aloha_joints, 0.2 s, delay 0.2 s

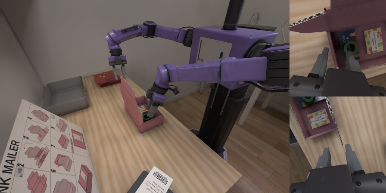R joints 106 44 75 82 -40 -94 -23, 585 -203 209, 4 24 -97, 100 -6 2, 35. L joints 108 31 64 109 -79 -68 82, 511 55 121, 32 -13 -94, -31 -95 2, 42. Torso joints 741. Base. Camera 707 511 550, -29 -77 -57, -92 38 -5
[1.893, 0.545, 1.115, 1.908, -1.384, -1.194, 1.423, 0.44, 1.856, 0.776, 1.316, 1.438, -0.693, -1.640, -0.403, 0.37, 0.741, 0.000, 0.000, 0.000]

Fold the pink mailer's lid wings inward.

[1.836, 0.973, 1.234, 1.983, -1.172, -1.119, 0.324, 0.36, 1.857, 0.775, 1.316, 1.437, -0.692, -1.641, -0.402, 0.37, 0.740, 0.000, 0.000, 0.000]
